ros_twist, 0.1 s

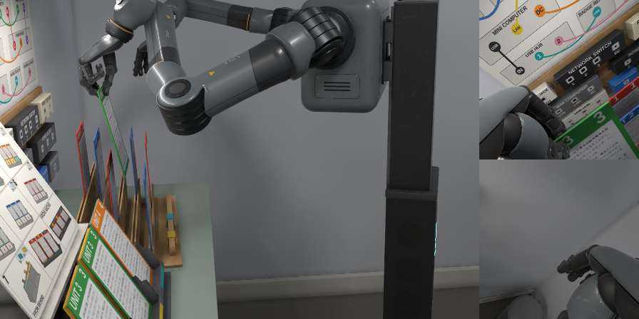R 723 -394 357, 0 0 -100, 91 -42 0, 96, tips 17 -13 122, 29 106 123, 6 107 125, -18 107 121. L 595 161 409, -3 -6 -100, -93 -35 5, 0, tips 16 -41 123, 24 -55 124, 6 -54 124, -14 -42 56. Base. Camera -176 1572 689, 29 -92 -28, -96 -29 -4

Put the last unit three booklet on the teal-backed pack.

right_twist: {linear: {x: 0.000, y: 0.000, z: 0.000}, angular: {x: 0.00, y: 0.00, z: 0.00}}
right_gripper: {position: 0.096}
right_thumb: {thumb_x: 0.000, thumb_y: 0.000, thumb_z: 0.000}
right_index: {index_x: 0.000, index_y: 0.000, index_z: 0.000}
right_middle: {middle_x: 0.000, middle_y: 0.000, middle_z: 0.000}
right_ring: {ring_x: 0.000, ring_y: 0.000, ring_z: 0.000}
left_twist: {linear: {x: -0.093, y: 0.214, z: -0.046}, angular: {x: -0.06, y: 0.15, z: -0.04}}
left_gripper: {position: 0.000}
left_thumb: {thumb_x: 0.000, thumb_y: 0.000, thumb_z: 0.000}
left_index: {index_x: 0.000, index_y: 0.000, index_z: 0.000}
left_middle: {middle_x: 0.000, middle_y: 0.000, middle_z: 0.000}
left_ring: {ring_x: 0.000, ring_y: 0.000, ring_z: 0.000}
cmd_vel: {linear: {x: 0.000, y: 0.000}, angular: {z: 0.00}}
